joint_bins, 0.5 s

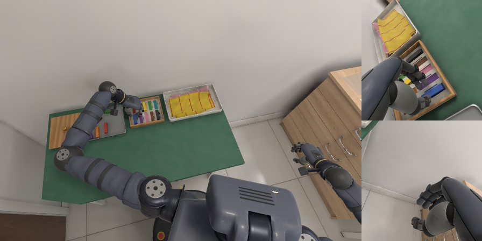R joints 86 91 -82 137 -115 54 -141, 442 -300 111, 17 4 -99, 95 25 17, 25, tips 15 27 125, 21 67 125, 4 67 125, -12 67 121, -28 69 109. L joints 70 89 -70 90 115 -77 -62, 425 499 60, -9 13 -99, -49 86 16, 18, tips 15 -30 124, 23 -63 125, 6 -63 125, -10 -40 66, -21 -39 59. Torso joints 528. Base. Camera 20 145 924, 46 11 -88, 30 -95 3

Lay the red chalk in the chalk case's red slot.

128 128 128 128 128 128 128 66 128 128 128 128 128 128 128 128 128 128 128 128 128 128 128 128 131 129 127 131 127 125 49 128 128 128 128 128 128 128 127 128 128 128 128 128 128 128 128 128 128 128
